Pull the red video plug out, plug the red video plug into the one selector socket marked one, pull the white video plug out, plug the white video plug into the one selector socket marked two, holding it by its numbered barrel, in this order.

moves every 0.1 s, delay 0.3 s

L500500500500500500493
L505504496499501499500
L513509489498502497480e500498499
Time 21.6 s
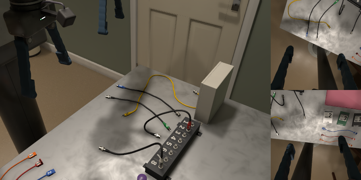C538 R448580367500600500465500406124e391524307 L479581446500600500466500406124e500548521

L524518480497503495500e502500496
L535525471496505492486e504505491
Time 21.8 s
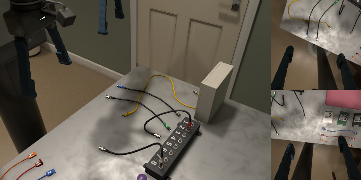C538 R448580367500600500465500406124e391524307 L479581446500600500466500406124e500548521

L543531464495506490500
L549535460494507489486
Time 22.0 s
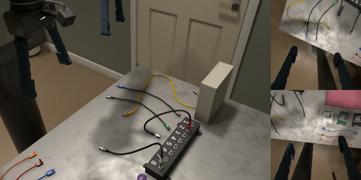C538 R448580367500600500465500406124e391524307 L481583445501600499465500406104e500548521

L552536458494507488500
L553537457493507488486
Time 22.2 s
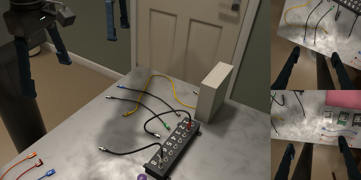C538 R448580367500600500465500406124e391524307 L487587440505600497462499407090e500548520

L553538456493507487500
L552539456493507487486
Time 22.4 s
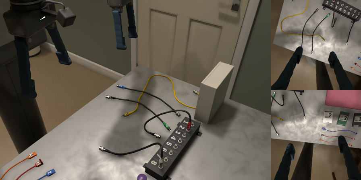C538 R448580367500600500465500406124e391524307 L495593433511599494459499409076e501551517

L552539456493507487500e504520483
L552539456493508487496e504516483
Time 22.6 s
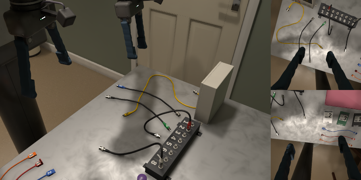C538 R448580367500600500465500406124e391524307 L503598427516598490455498411062e502553514

L552540457492508487500e503515483
L551541458492508487500e503514483
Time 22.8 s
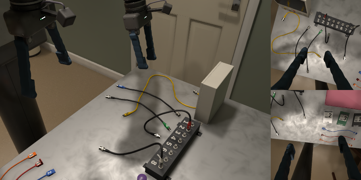C538 R448580367500600500465500406124e391524307 L511605419522597486452498412048e503557511

L547542462493507488500e502516484
L541542467493507489500
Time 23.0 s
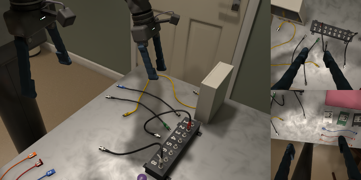C538 R448580367500600500465500406124e391524307 L519611412528594482448499415044e504560508

L531539474495505491500
L522536483
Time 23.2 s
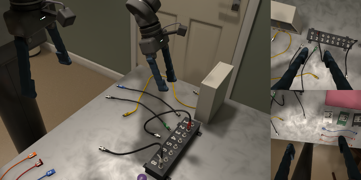C538 R448580367500600500465500406124e391524307 L527617406533592477444499417044e504562505

L513526490
L507515495
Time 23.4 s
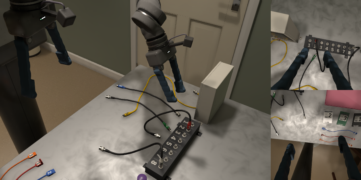C538 R448580367500600500465500406124e391524307 L534624400537589473442500419044e505564502

L503507498
hold
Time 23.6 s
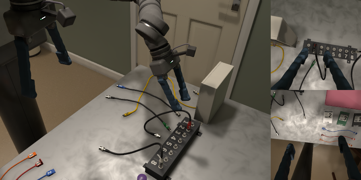C538 R448580367500600500465500406124e391524307 L537629398539588471440500420044e505568500

hold
hold
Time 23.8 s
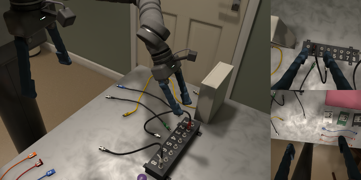C538 R448580367500600500465500406124e391524307 L538632397539587471440500420044e504570499

L504511498499500500488
L508523495499500500479
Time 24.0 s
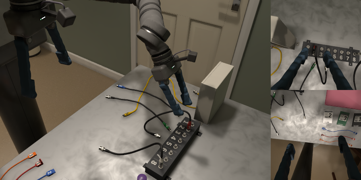C538 R448580367500600500465500406124e391524307 L538632397540587471440500420044e504570499

L512535493e499514490
L513539491500501500478
L512536492
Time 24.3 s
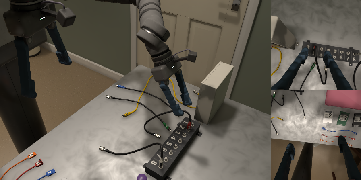C538 R448580367500600500465500406124e391524307 L538633397540587470440500420044e504571499

L510530493
L507521495
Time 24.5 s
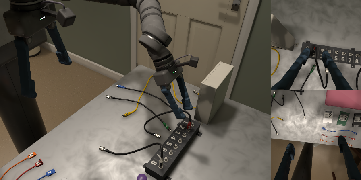C538 R448580367500600500465500406124e391524307 L540638396540587470440499420024e504573498

L504514497
L503508498
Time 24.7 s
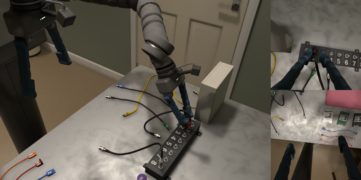C538 R448580367500600500465500406124e391524307 L542644394539587470440500420021e504575495

hold
hold
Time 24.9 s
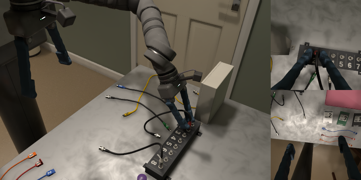C538 R448580367500600500465500406124e391524307 L543648393539587470440500420021e503577494

L500500500500500500479
hold
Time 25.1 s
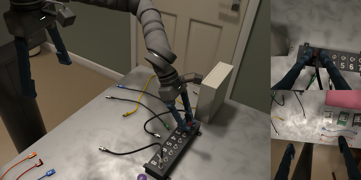C538 R448580367500600500465500406124e391524307 L544650393539587470440500420021e503578493

hold
hold
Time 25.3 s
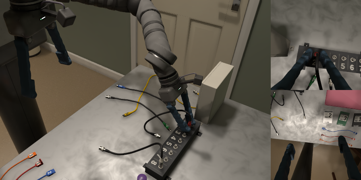C538 R448580367500600500465500406124e391524307 L544650393539587470440500420021e503578493

hold
hold
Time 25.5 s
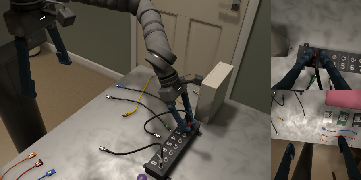C538 R448580367500600500465500406124e391524307 L544650393539587470440500420012e503578493

L500497500
L500495500
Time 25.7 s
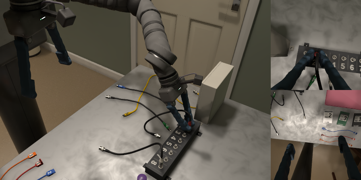C538 R448580367500600500465500406124e391524307 L544650393539587470440500420010e503578493

L500493500
L500491500
L500488500
L500485500
L500483500
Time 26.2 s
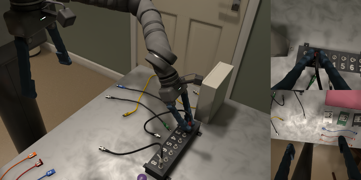C538 R448580367500600500465500406124e391524307 L544650393539587470440500420010e503578493

L500482500
hold
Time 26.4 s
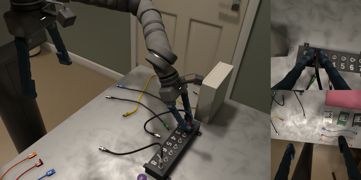C538 R448580367500600500465500406124e391524307 L544650393539587470440500420010e503578493

hold
hold
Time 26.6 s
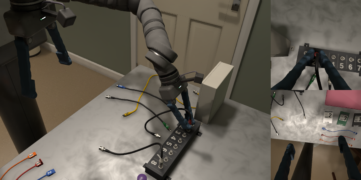C538 R448580367500600500465500406124e391524307 L544647393539587470440500420010e504577493

L500499500
hold
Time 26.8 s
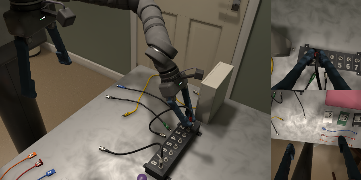C538 R448580367500600500465500406124e391524307 L544645393539587470440500420010e504575494

hold
L502500504
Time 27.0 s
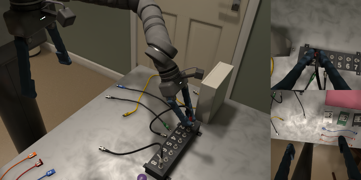C538 R448580367500600500465500406124e391524307 L544645393539587470440500420010e504575494

L506500508500502500500
L509500513500503500500
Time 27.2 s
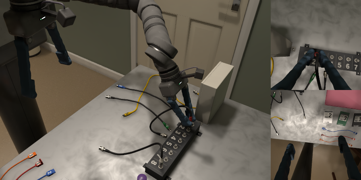C538 R448580367500600500465500406124e391524307 L544644393539587470440500420010e504575494

L511501516500504500500
L510503515
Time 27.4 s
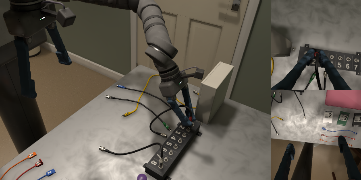C538 R448580367500600500465500406124e391524307 L544644393539587470440500420010e504575494

L508504511499502499500
L505504507
